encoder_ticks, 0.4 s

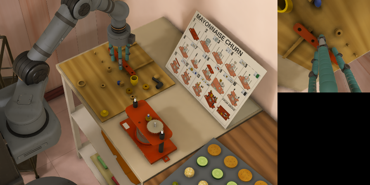R joints -54 44 47 88 -14 53 85, 572 198 850, 0 0 -100, -100 -1 0, 58. Torso joints 734. Base. Camera -110 -977 2265, 35 53 -77, 83 -55 0
1436,2552,2578,3045,1891,2652,3012,58,734,0,0,2048

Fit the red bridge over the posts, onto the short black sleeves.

1436,2553,2578,3045,1892,2652,3012,26,734,0,0,2048
